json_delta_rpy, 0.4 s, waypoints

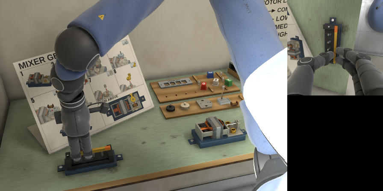R 593 -295 83, 11 -19 -97, -50 84 -22, 2, tips 0 -14 176, 15 11 178, -15 11 178. Base. Camera 184 333 662, 29 -82 -50, -95 -31 -5

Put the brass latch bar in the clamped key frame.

{"arm": {"position": {"x": 7.2, "y": -0.8, "z": -9.5}, "rotation": {"roll": 0.1, "pitch": 0.1, "yaw": -0.5}, "grip": 0.00, "thumb": {"thumb_x": 0.0, "thumb_y": 7.8, "thumb_z": -3.2}, "index": {"index_x": 0.0, "index_y": -5.5, "index_z": -2.1}, "middle": {"middle_x": 0.0, "middle_y": -5.9, "middle_z": -2.1}}}
